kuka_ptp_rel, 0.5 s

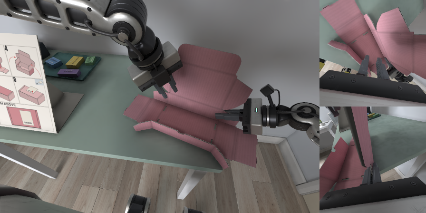R joints 30 53 -46 98 -66 48 -69, 448 -125 36, 19 87 -45, 98 -22 0, 2. L joints 114 38 -111 121 -88 54 -64, 405 52 155, 24 -33 -91, 50 -76 41, 22. Torso joints 324. Base. Head 12 50. Camera 115 16 433, 63 13 -77, 21 -98 0

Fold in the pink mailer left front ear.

R: GRIP(0.0)
L: PTP_REL {A1 -6.69, A2 22.51, A3 -3.96, A4 6.06, A5 16.76, A6 -4.22, A7 6.12}
L: GRIP(14.0)
